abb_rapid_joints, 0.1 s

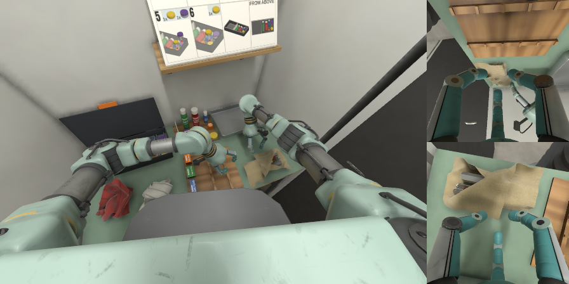R joints 56 17 -60 45 107 -140 -9, 502 -264 870, -45 -22 -87, 1 97 -25, 44, tips 0 -30 147, 26 15 147, -26 15 147. L joints 55 18 -84 108 76 -77 -33, 396 -94 935, 6 -50 -87, 80 54 -25, 43, tips 0 30 147, 26 -15 147, -26 -15 147. Torso joints 508. Base. Head -5 55. Camera 99 -7 1532, 57 -5 -82, -9 -100 0
T_ROB_R: MoveAbsJ [56.2,16.5,-60.2,44.9,107.1,-140.3,-9.0], vmax, fine, tool0;
T_ROB_R: g_MoveTo 44.3;
T_ROB_R: Set_thumb [0.0,-30.1,146.9];
T_ROB_R: Set_index [25.9,15.3,146.9];
T_ROB_R: Set_middle [-26.0,15.4,147.0];
T_ROB_L: MoveAbsJ [55.5,17.9,-83.8,108.3,76.2,-76.8,-33.4], vmax, fine, tool0;
T_ROB_L: g_MoveTo 43.4;
T_ROB_L: Set_thumb [0.0,29.6,146.8];
T_ROB_L: Set_index [26.0,-14.8,146.7];
T_ROB_L: Set_middle [-25.6,-14.9,146.8];
Set_torso [508.4];
Set_base [0.0,0.0,0.0];
Set_head [-5.0,54.9];

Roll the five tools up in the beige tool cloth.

T_ROB_R: MoveAbsJ [55.4,18.3,-60.1,48.9,107.4,-139.9,-7.4], vmax, fine, tool0;
T_ROB_R: g_MoveTo 45.5;
T_ROB_R: Set_thumb [0.0,-31.6,146.9];
T_ROB_R: Set_index [27.6,15.9,147.0];
T_ROB_R: Set_middle [-27.5,16.0,146.9];
T_ROB_L: g_MoveTo 43.2;
T_ROB_L: Set_thumb [0.0,29.7,146.7];
T_ROB_L: Set_index [26.1,-14.8,146.6];
T_ROB_L: Set_middle [-25.8,-14.8,146.7];
Set_base [0.1,0.1,0.0];
